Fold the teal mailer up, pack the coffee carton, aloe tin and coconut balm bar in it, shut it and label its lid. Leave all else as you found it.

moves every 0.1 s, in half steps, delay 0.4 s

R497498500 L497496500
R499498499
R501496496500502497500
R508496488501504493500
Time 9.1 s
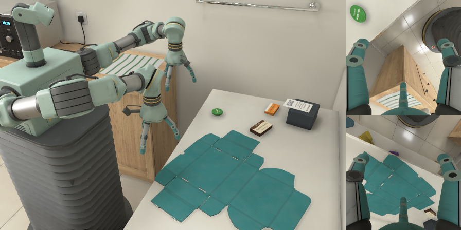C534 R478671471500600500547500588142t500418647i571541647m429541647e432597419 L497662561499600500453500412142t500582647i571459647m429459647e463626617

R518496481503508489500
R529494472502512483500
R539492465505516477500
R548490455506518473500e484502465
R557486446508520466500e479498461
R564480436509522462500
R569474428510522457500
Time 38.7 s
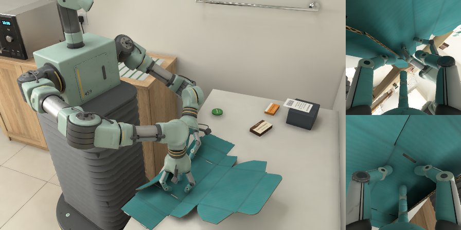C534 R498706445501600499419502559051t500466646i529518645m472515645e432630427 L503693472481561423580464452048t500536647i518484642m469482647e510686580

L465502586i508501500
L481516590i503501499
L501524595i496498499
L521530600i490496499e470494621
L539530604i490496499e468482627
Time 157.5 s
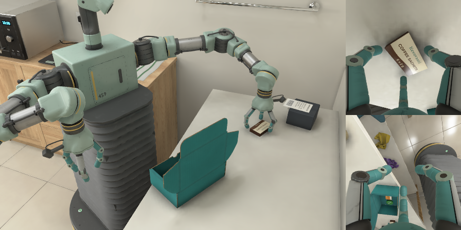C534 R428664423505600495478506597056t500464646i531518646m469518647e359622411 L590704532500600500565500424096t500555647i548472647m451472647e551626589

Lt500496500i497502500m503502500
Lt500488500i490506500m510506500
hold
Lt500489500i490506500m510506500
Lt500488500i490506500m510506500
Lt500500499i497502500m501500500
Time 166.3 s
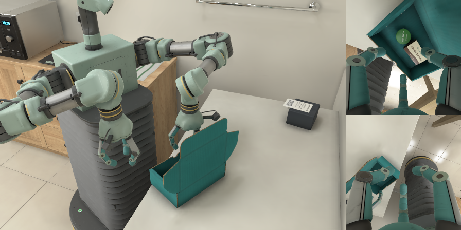C534 R462648419509600500414508551044t500470646i526515647m474515647e389608411 L512674468500600498554498416081t500549647i542475646m458476647e540608534

R572512491497450497500 L592452604500526500500
R572514491497450497500 L592452604500526500500
R571514493499450499500 L593452602499528499500
R571514493499450499500 L594452598497530500500
R568512493499452499500 L590452583497532500500
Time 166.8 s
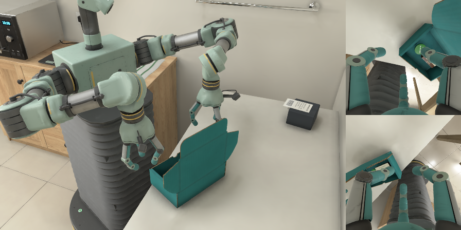C534 R475649417510600502403509522044t500470646i526515647m474515647e399606413 L529665487499600496540497408081t500549647i542475646m458476647e546604555

R548508493499466499500 L567460528497538500500
L542472465497542500500
R507500496500492497500 L516482408496546499500
L503488373496546499500
L494492359496546499500
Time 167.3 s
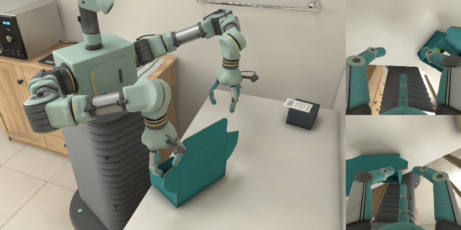C534 R490652416509600505401509488044t500470646i526515647m474515647e413606417 L548656505498600495521495402081t500549647i542475646m458476647e547602578

L491492356494546500500
L492494357494548500500
L491494364493546499500
L492496401
L493498444496518499500
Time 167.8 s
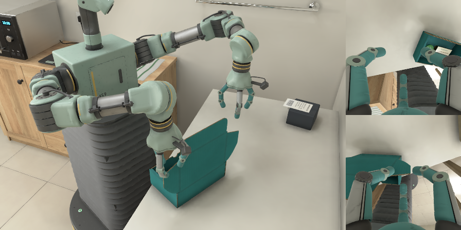C534 R492653415510599505402510482044t500470646i526515647m474515647e417606419 L551653486496600493490493401081t500549647i542475646m458476647e546599563

hold
hold
hold
hold
hold
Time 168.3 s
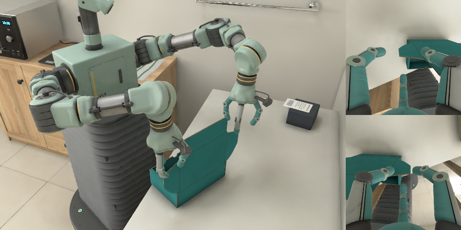C534 R492653415510599505402510482044t500470646i526515647m474515647e417606419 L550653465494599492467490406081t500549647i542475646m458476647e540599540

hold
R497498503 L496496502
L496496502
hold
hold
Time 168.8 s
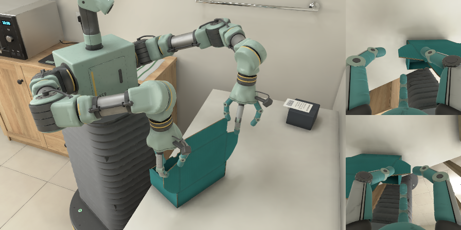C534 R492653415510599505402510482044t500470646i526515647m474515647e417606419 L551653465494599491466490406081t500549647i542475646m458476647e540599539

R496520504503504503500t500504500i496498500m504498500 L496520496503496503500t500496500i497503500m504502500
R494542506504508504500i495497500 L497542492506492506500t500495500i496503500
R496560507504508504500t500505500m504497500 L494562492t500495500i496503500m504502500
R499562507503506503500t500505500i495497500m504497500 L493562493503494503500t500495500i496502500m504503500
R500546506t500504500i495497500m504497500 L493546499t500495500i496502500m504503500
R499524507t500505500i495497500m504498500 Lt500495500i496502500m504503500
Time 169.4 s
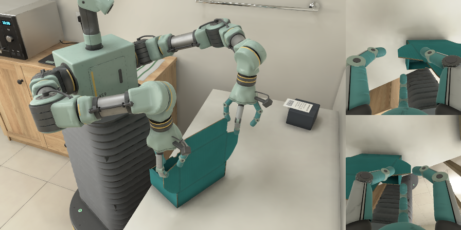C534 R492654415509599506402510483040t500472646i525514647m476514647e417607419 L550654464493599492467490406078t500547647i541476646m459477647e540599539

Rt500505500i495497500m505498500 Lt500494500i496502500m504502500
R496500504t500505500i495497500m505498500 Lt500494500i496502500m505502500
R496498504t500505500i495497500m505497500 L496498504t500494500i496502500m505502500
Rt500505500i495497500m505497500 Lt500494500i496502500m504502500
Rt500505500i495497500m505497500 Lt500494500i496503500m504503500
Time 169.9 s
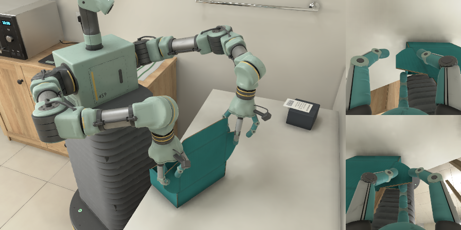C534 R492664416508599507401508487025t500479646i517510647m482510647e417613417 L550664463492599493470491405064t500539647i535480646m465480647e541605537

R496498504t500505500i495497500m505497500 Lt500494500i496503500m504503500
Rt500505500i495497499m505497499 L494496503t500494500i496502500m504503500
Rt500505500i494497499m503498499 Lt500494500i496502500m504502500
Rt500503500i494497499m500500499 Lt500494500i496502500m504502500
Rt500507496i489494493m511494493 L496498504t500494500i496502500m504502500
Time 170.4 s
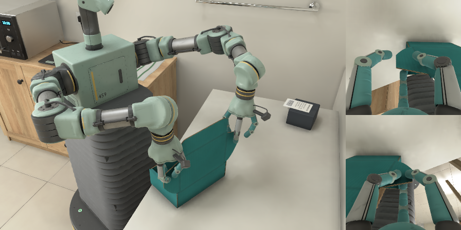C534 R492664417508599507401509487009t500487646i510506647m489507647e417613417 L549664463492599493471491405049t500530647i530483646m471483647e541606537

Rt500514491i481490485m522488485 Lt500494500i496502500m504502500
Rt500519487i475487479m528484479 Lt500494500i496502500m504502500
Ri476488481 Lt500494500i496502500m504502500
L496496504t500494500i496502500m504503500
Lt500494500i496503500m504503500
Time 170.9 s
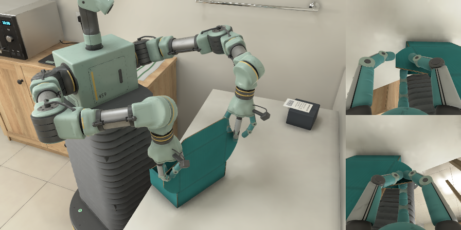C534 R491664417508599507401509487001t500492646i506503647m490505646e416613417 L549664464492599493471491405034t500520647i524486646m477487647e541605538

Lt500494500i496503500m504503500
Lt500494500i496503500m505502500
L496498504t500494500i496502500m505502500
Li496502500m505502500
Lt500499499i496502500m505503500
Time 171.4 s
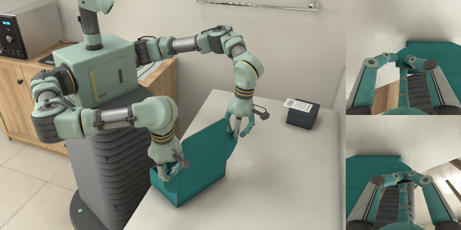C534 R491664417508599507401508487000t500493645i506502646m492505646e416613417 L549664464492599493470491405019t500511647i518489646m483490647e542605538

Ri476489482 Li496502500m505503500
R497496503500502500500m525484481 L494498503500498500500i496503500m500500499
R493496507501516499500 L490498507500486500500i496503500
R490496513503530497500 L486496512499470501500i495503500
R488496519503542497500 L482496516497458503500i495502500
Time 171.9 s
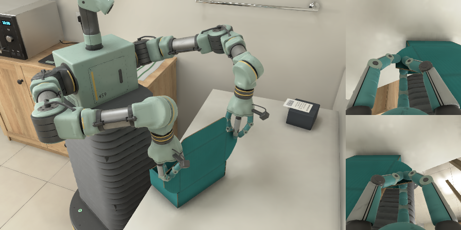C534 R491664417508599507401509487000t500493645i506502646m492505646e416613417 L548664464492599493471491405007t500506647i513493647m488493647e542605539

R486496523503548497500i476490482m525484480 L481496517496452504500i495503499
R486498523504550496500 L481498517497450506500t500496498i494503496m504503498
R488498522504550496500 L482498516497450506500t500491495i488507492m511507494
R488498522504550496500i475491482e484526490 L479498513497450506500t500489494i485508490m514509492
R491498521506550497500m524483480 L479498510497450506500
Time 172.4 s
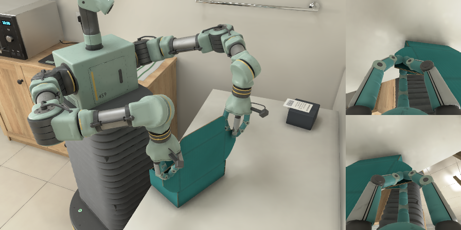C534 R490664419510599507400510502000t500493645i506502646m492505646e415614416 L547664466492599491486490402004t500506647i508495648m488492646e543605541

R493498521507552496500 L478496509497450509500t500488493i482509488m513510491
R496498521508550497500i474492481m523482480 L478496506497452509500t500487492i480510486m515512489
R498498523510550496500 L476496505499452510500t500485491i478511484m517514487
R501498523510550496500 L476498502499452510500t500483489i475513481m519515485e502502504
R501498523510550496500i474492482m523482481 L476498502499450510500t500481487i473513479m520517483e502502504
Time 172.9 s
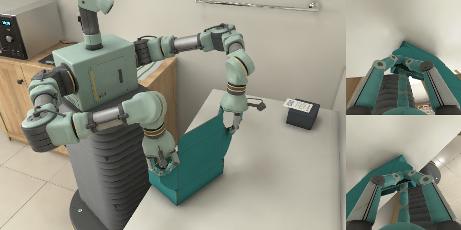C534 R488664422514599505407511536000t500494645i507502646m493506646e411618414 L544664468492599487520489403000t500504646i508497647m492492645e545607547

R501498523508550497500i476487480 L476498502499450510500e503506506
R501498523510550496500m526485480 L476496502496450510500t500482488
R502498524510548496500 L476498502496452510500
R503500525511548494500 L476500499496452510500
R505500524510548493500 L476500499495452511500
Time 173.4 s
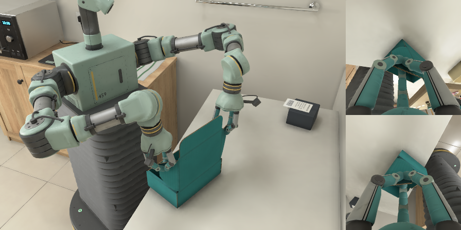C534 R488664426519598505426510566000t500493645i505503645m491505646e409621413 L540664469492598483552490415000t500504645i508497646m493492645e546608550

R505502524510548493500 L474498498495450511500
R505500524510548493500 L474498498495450511500
R505500524511548494500i476487481 L474498498495452511500
R503502525510548493500 L476500499495452511500
R498506528504542487500 L475506506487458507500
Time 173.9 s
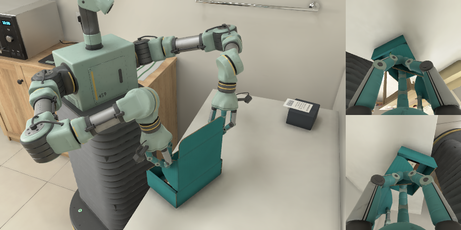C534 R489665430523597504453507588000t500493645i505502645m491504646e409625412 L536665469492597478578492437000t500504645i508497646m492493645e548610553

R491514533495536479500 L472512515477464501500
R482522536488528469500 L468518525467474494500
R474528539482520464500 L467526532460480490500
R468540542481514459500 L466536539456486488500i474513480
R464552543483510457500 L464550543453488491500
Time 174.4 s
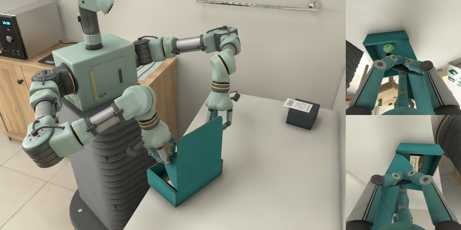C534 R489665434530596500484505599000t500493645i506501645m491505647e409629412 L532666469494596471594495466000t500504645i508497646m492493645e549612555

R461568543493508458500 L464566546456492502500
R463574542505504460500 L467574543464494512500
R472560532508502472500 L474560533475498515500m520518483
hold
R492514509
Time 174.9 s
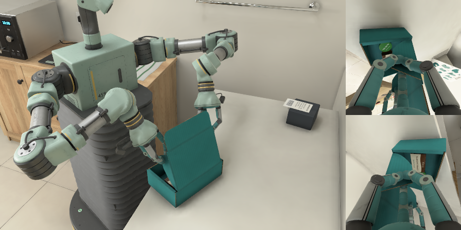C534 R484671441552584484500518598000t500493645i506501645m492506647e401639410 L526671476506584446596481482000t500503645i508499646m492492645e552621569

R496504504 Lm520520482
Rm524482480
hold
Rt500513492i480492486m519486485
R499500499501496501500t500505498i493497496m507495496
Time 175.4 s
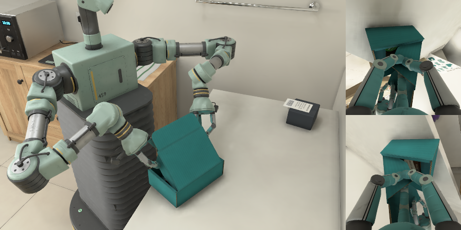C534 R481680445564576485505515599000t500493645i507499645m493507646e391654411 L522680480503576434598485486000t500503645i508499646m492490646e552633581

R498500496500494500500t500499500i501500500m499500500
R498500493500494500500t500499500i502501500m498501500
Rt500498499i503502500m497501500
R498498496t500497499i503502499m496501499
R494494500t500488500i512510500m489504499
R482476513t500479501i521517500m483508500 L499500501
R468454522t500474501i530523499m478511500
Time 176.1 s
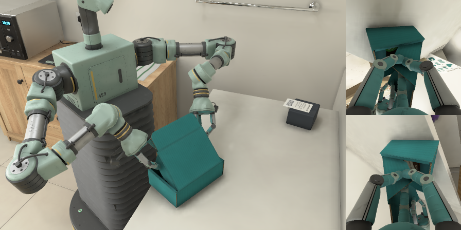C534 R480680445564576487502515599004t500490646i509500646m492509647e390654411 L522680480503576435598485486000t500503645i508499646m492490646e552633581

R448436511t500473501i530522499m472514500
R438430493501498501500t500480501i517511501m473514499
R465432502497488509500t500489500i506504501m477511497
R505438527493476516500m485507498
R544440556483468517500i498499501
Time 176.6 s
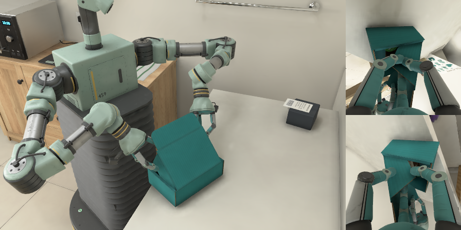C534 R479678446564576487502515599045t500470646i528515645m476516646e389653411 L523680480502576435598485486000t500503645i508499646m492490646e552633582

R564442572475466515500m496500500
R574444582471466513500m500498500
R578450586472466515500m503496501
R581462589474464516500m505496501
R581476589472464518500m506496501
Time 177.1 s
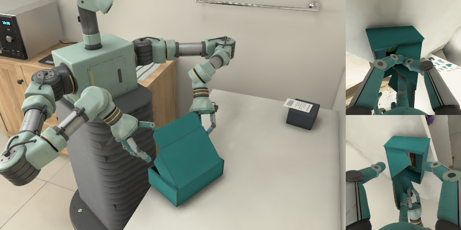C534 R474666449561579491491519598092t500450646i544526646m447531645e391641409 L522679480503576435598485486000t500504645i508499646m492491646e552633582

R579488589472462518500m506497501
R573494583472462518500m506498501
R554504571475464515500
R531512554478466512500
R505524544485476507500
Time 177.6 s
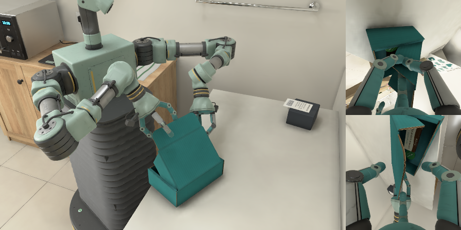C534 R490657465555583489466534587088t500451646i543525647m451527646e419625416 L522680480502576435598485486000t500504645i508499646m492491646e552633582

R488532538492484503500
R485526527
hold
hold
hold
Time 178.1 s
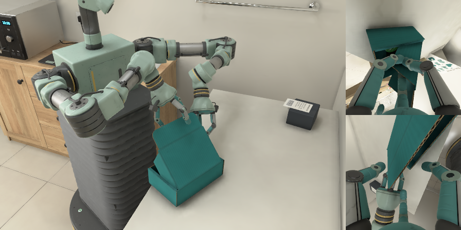C534 R500658479549586487443543570084t500450646i543525647m456525647e436617427 L523680480502576434598485486000t500504645i508499646m492491646e552633582

hold
hold
hold
R496500502
hold
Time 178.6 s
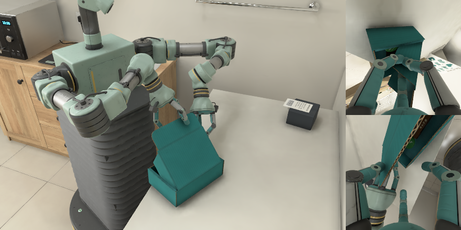C534 R498662482549586487440544567084t500450646i543525647m457525647e437618428 L522680480502576435598485486000t500504645i508499646m492491646e552633581

Rt500500501
R497498500
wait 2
Lt500490494i485506491m511510492
Rt500500499 Lt500501500i499500500m501500500
Lt500502500i501499500m499499500
Lt500502500i502499500m498499500
Lt500503499i503499499m497499499
Lt500509500i506496499m493498499
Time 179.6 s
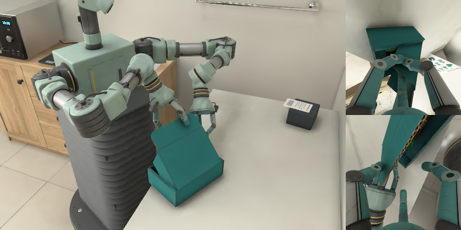C534 R498662482549586487440544567084t500450647i543525647m457525647e437618428 L522680480502576435598485486002t500505645i509499646m492490646e552633582

Lt500517501i512491500m484494500
Lt500523502i518486501m479491501
R497498500t500501500 Lt500526501i521485501m476489501
Lt500520500i516489500m485493500
Lm493498500
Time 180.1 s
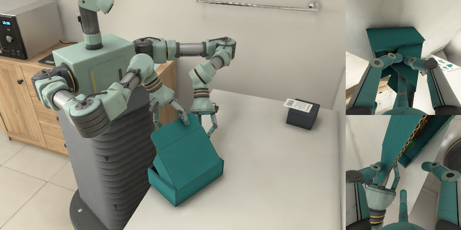C534 R498662482549586487440544567085t500449646i543525647m457525647e437618428 L523680480502576435598485486014t500512645i514496646m486488646e552633582

hold
Rt500502501
hold
hold
Rt500502500
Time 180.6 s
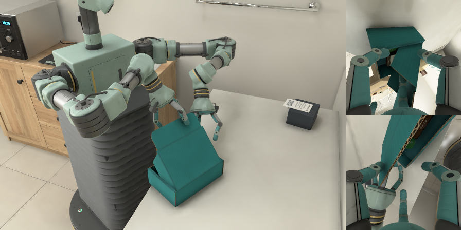C534 R498662482549586487440544567085t500449646i543525647m457525647e437618428 L523680480502576435598485486069t500542646i536480647m463478647e552633582

hold
L497498503500498500500
L497498503500496500500
Rt500502499 L499498504
Lm499500500e501492501
L499498504
L492486512
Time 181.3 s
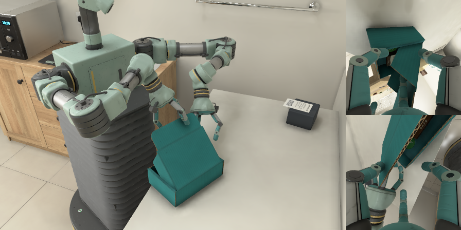C534 R498662482549586487440544567084t500450647i543525647m457525647e437618428 L523680480502576435598485486070t500543646i537479646m463478647e552634582

L481464526
L487442543
L509432561
R496510504501502501500 L539432546504504501500
R496534507503506500500 L567442508510508504500m499501500
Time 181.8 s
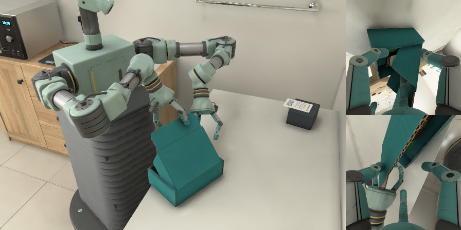C534 R498662482549586487440544567084t500450646i543525647m457525647e437619428 L523680481503576435598485487070t500543646i537479646m463479647e552632582

R496556510506510500500 L587454464513512507500
R495574511506512500500t500508501 L595462433516514510500
R497576511506512500500t500506501 L587484417519516509500e511478411
R493574513t500504501e511540505 L573510412519516509500e509486395
R490574513503504500500t500503500e507536504 L556536410517514508500
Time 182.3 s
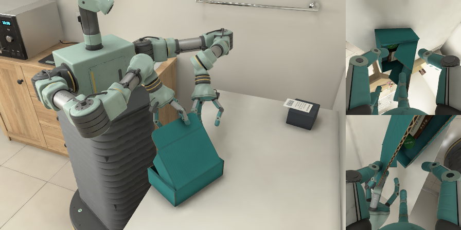C534 R499663483549586487441544568088t500445646i543525647m457525647e438619428 L526670489502577436598486485069t500543646i537479646m466476647e550627592

R489574512e503534500 L542558407516512507500
R490574507t500501500e503530503 L533570407514512505500
R492574506t500499500e501532501 L527576407513512504500
R490542507t500498500e504512501 L521564423511510503500
R489484509t500497500 L512540450
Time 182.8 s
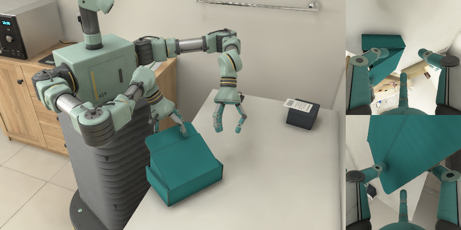C534 R498678485548586486446542573082t500453647i543525647m457525647e440628430 L542668474490584446596495474070t500543646i537479646m463479647e552623576

R481432520t500497500
R467404538
R464416543t500499500
R471446533
hold
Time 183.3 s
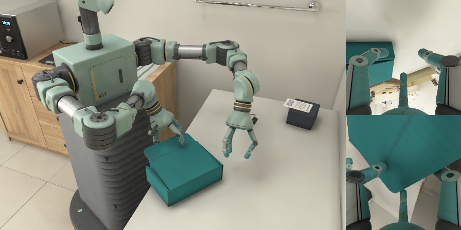C534 R496689486549586487446542573083t500452647i543525647m457525647e441631430 L548682458483588455594501466070t500543646i537479646m463479647e551628555

hold
hold
hold
hold
hold
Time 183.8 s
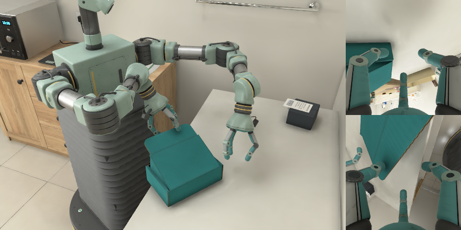C534 R492675492549586487446542573084t500450647i543525647m457525647e444620433 L548682457483588455594501466070t500543646i537479646m463479647e551628554

hold
L497496500
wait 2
R504512507500514500500 L491498475500514500500
R510530515500524500500e533504532 L483504451500526500500
R513554518500526500500e541512539 L478532448500528500500
R509570514499520499500e535510536 L478564465500520500500
R502580510500512500500e525522523 L480588486
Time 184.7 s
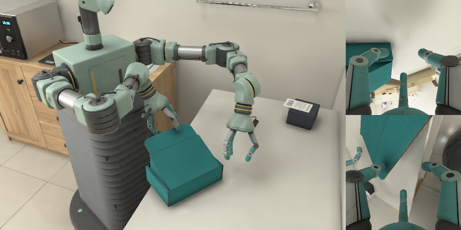C534 R491675492548586487446542573084t500450647i543525647m457525647e444620434 L548682457483588455594501466070t500543646i537479646m463479647e551628554

R499582507t500501500e517524517 L477592501
R497574503e512520511 L472568509
R497564497e504522501 L465542516
R501550493 L472516515
R503540489
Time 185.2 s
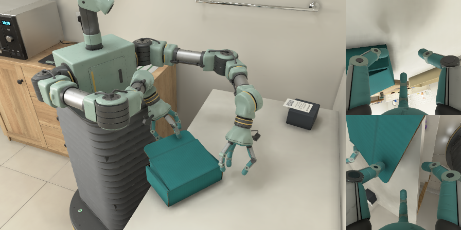C534 R493687495546586480457542580084t500450647i543525647m457525647e450621440 L545692450477588458588501453070t500543646i537479646m463479647e548633545

R503530489 L493500504
R501516490
R496480499
R492444506
R493410507
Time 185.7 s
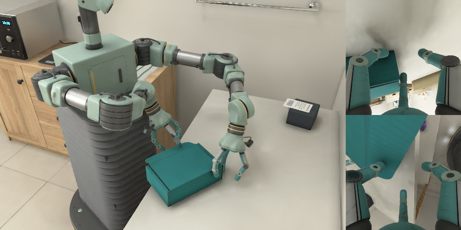C534 R494697495547586479457543580085t500449646i543525647m457525647e453624442 L540699452477588458588500453070t500543646i537479646m463479647e549638547

R492392509 Lm501499500
R482402524
R470426543501500501500
R462474558507500510500
R462514558515498517500
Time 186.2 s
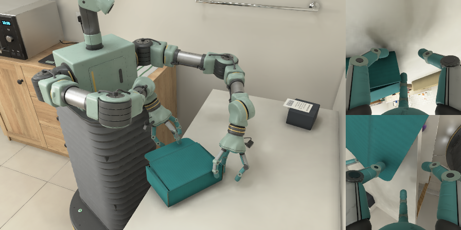C534 R494690495546586479457542580084t500450647i543525647m457525647e452621442 L541700452477588458588501453070t500543646i537479646m462479647e549638547

R471528542515498517500
hold
hold
hold
hold
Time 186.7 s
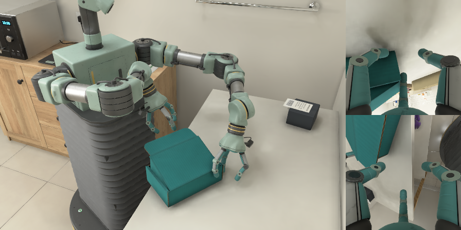C534 R488682503541590484455536582084t500450647i543525647m457525647e453614445 L540700452477588458588501453070t500543646i537479646m463479647e549638547

hold
R507498484
R513502471 L494498503m500499500
R518514467
R514526474 L493498504
R511534477
